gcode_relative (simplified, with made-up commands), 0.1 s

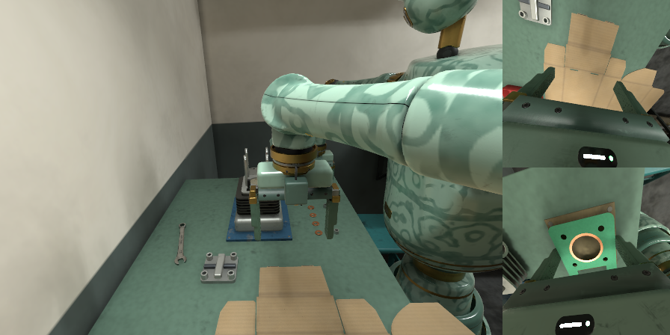R 342 -221 20, -1 0 -100, -99 -15 1, 99. L 398 300 183, 0 -1 -100, -99 -15 0, 110. Base. Camera 380 678 458, 20 -90 -38, -98 -19 -6

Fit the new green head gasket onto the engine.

T1 G91 G1 X0.2 Y0.0 Z6.8 A0.0 B0.0 C0.0 S88.8
